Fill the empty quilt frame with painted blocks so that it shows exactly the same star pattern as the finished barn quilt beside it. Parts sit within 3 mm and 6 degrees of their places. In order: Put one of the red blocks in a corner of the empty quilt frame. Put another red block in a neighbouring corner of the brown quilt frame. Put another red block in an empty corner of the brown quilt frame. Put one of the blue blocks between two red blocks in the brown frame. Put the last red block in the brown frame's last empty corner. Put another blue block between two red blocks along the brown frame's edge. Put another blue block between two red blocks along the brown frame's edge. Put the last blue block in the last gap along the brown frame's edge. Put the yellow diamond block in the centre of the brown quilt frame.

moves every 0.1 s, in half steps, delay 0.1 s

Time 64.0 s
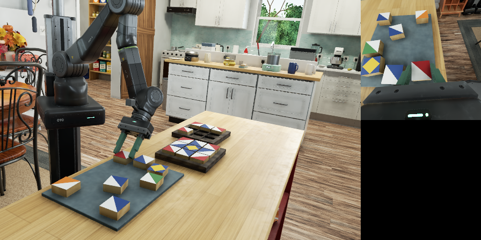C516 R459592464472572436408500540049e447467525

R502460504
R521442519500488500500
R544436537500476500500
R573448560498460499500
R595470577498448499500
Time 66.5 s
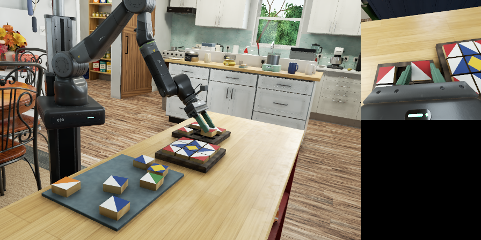C516 R537586528560572465450499414049e456464549

R498520499
R497516500
R497514500
R498514499
R498510499500500500510
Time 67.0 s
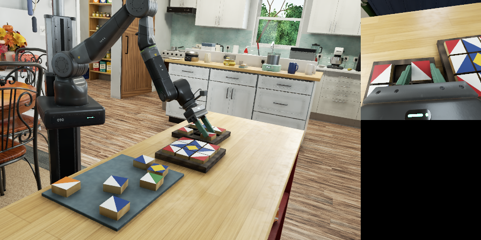C516 R537591528559572465449499414049e459468548

R497502500501500498509
hold
hold
hold
hold
hold
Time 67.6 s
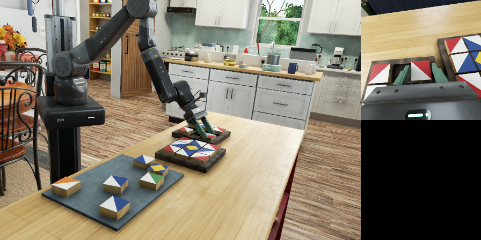C516 R537591528560572465449500414058e459468547

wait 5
R497482500
R494464495500500503500
R475452473504500508500
R452454447509500515500
R435464424511500519500
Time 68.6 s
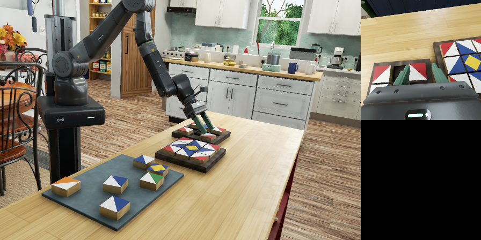C516 R531582520554578468449500414058e451461546

R426476413511498519500
R422486411509498515500
R423490414505500509500e461482462
R421496413504500508500e468488467
R419498409e468488462
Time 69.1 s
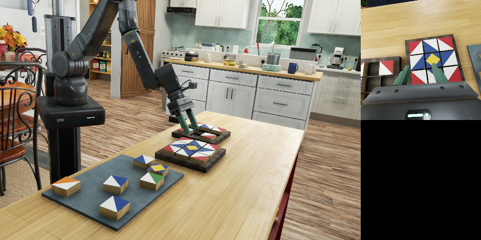C516 R513579499546585474450501413058e440454535

R424500415500500503500e474494469
R436502429e482500481
R446502440497500500500e485500478
R445502437497500498500e483502474
R438504431497500495500
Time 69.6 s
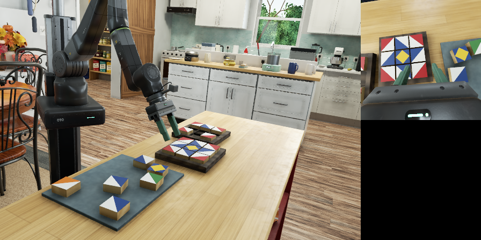C516 R496580479546585474450501413058e434454527

R436506426493500492500
R434508425491500488500
R437510428490500484500
R449508442490500484500
R466506463491500488500
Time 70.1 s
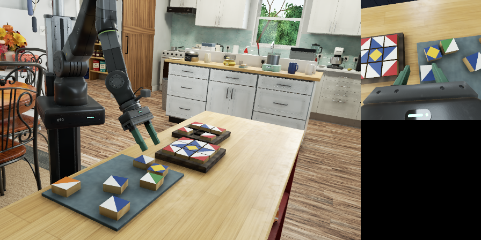C516 R480582459557576468451501413058e428457517

R484502485
R495500496
hold
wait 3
R500498503
hold
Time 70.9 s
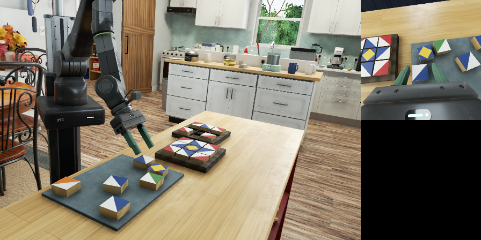C516 R478583458558575467451500413058e427458515

R500500503
hold
hold
R501510506
R501524508498498499500
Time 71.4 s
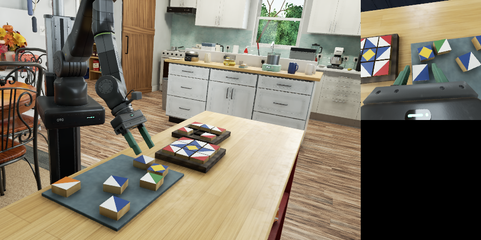C516 R479584458558575467451500413058e428458515

R502530507
R500530503
R499524502
R497518500
R498510499
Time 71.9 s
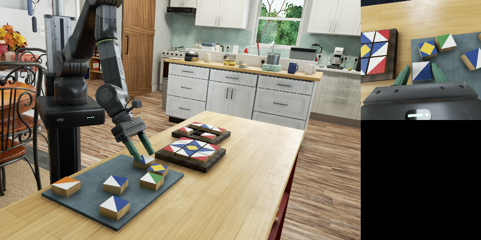C516 R479591459558574468452500413058e432463512

R499504502
R499500502
hold
R499498502500500500480
R499500502
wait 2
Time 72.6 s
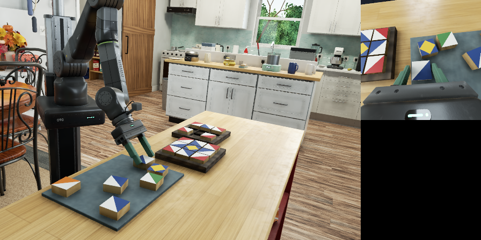C516 R479592459558575468451500413058e432464512

hold
hold
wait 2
R499482502
R499464504500498500500
R508444522500490500500
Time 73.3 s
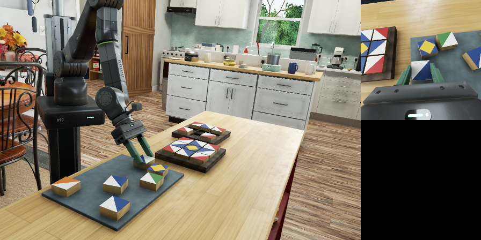C516 R479590459558575468452500412049e431462513

R519436548500480500500
R533448582500464500500
R544468609501450498500
R552484622501444498500
R552492625501442498500
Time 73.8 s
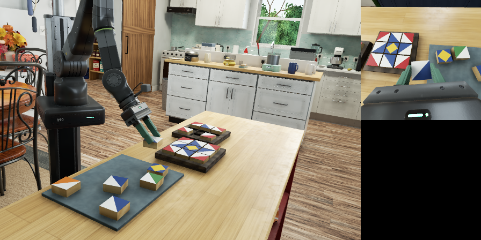C516 R489578481566575489484499401049e427453521

R551496626501442498500
R551500626501442498500
R551502626500442500500
R549504625500444500500
R548506624503444500500
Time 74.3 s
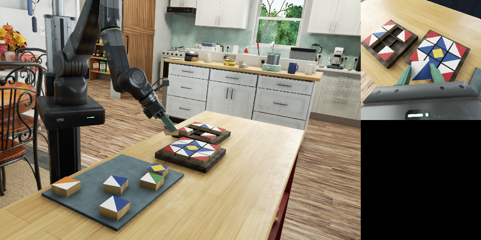C516 R501578510563575519531499405049e433454527

R549510622503444500500
R547512621501442498500
R547514621501444498500
R542516612501448498500
R537516598501454498500
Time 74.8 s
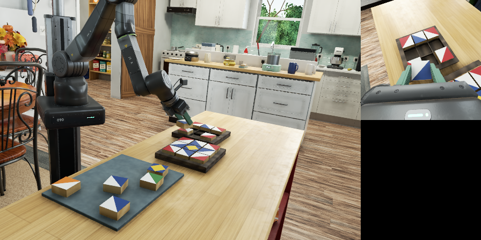C516 R514581542546575548573500431049e446460534

R527512572501466498500
R517508546500478500500
R508502522
hold
R499498502
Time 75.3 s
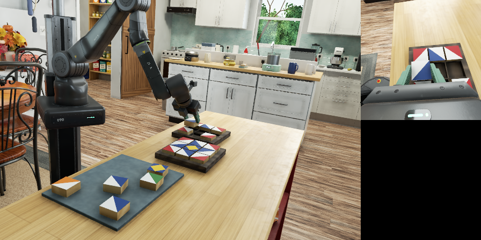C516 R520584556534575557586500449049e451464537

hold
hold
hold
R496498499
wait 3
R499508502
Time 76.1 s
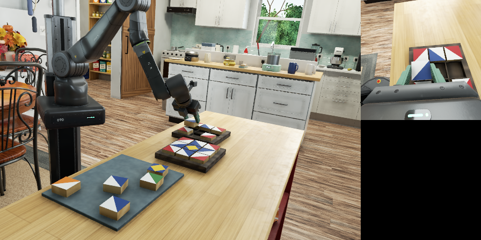C516 R519584556534575557586500449049e451464537

R499518502
R499522502
R499520502
R497516500
R497514500
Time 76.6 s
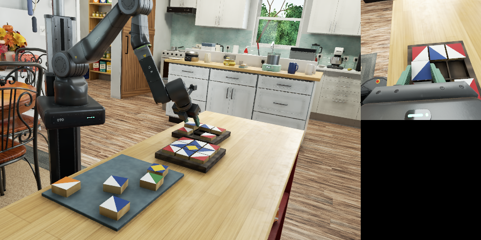C516 R520589556534575557586500449049e454468536

R497510500
R497510500500500500510
R497504500500500500509
hold
hold
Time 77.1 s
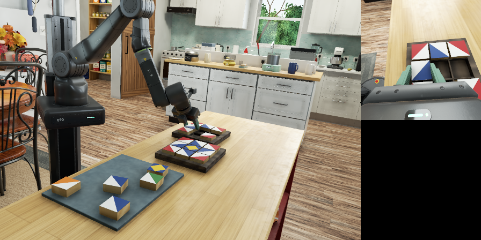C516 R520591556534575557586500449049e455469536

hold
hold
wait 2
R497480500
R495464493501502498500
R487456459501510498500
